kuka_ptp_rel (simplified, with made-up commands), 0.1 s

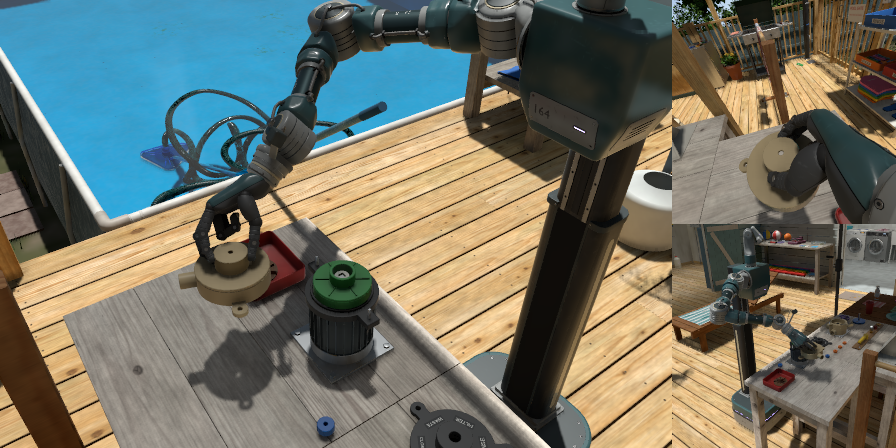R joints 69 61 -87 104 29 -35 119, 633 -176 216, 35 62 -70, 87 -50 0, 48, tips 15 15 124, 24 77 125, 6 79 125, -10 43 56, -22 42 51. Torso joints 782. Base. Camera 907 528 856, -44 -65 -62, -82 57 0

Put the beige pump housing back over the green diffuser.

PTP_REL {A1 0.64, A2 1.27, A3 -0.34, A4 3.08, A5 1.73, A6 0.59, A7 -2.41}
GRIP(32.3)
SET_index({index_x 0.0, index_y 1.1, index_z 0.0})
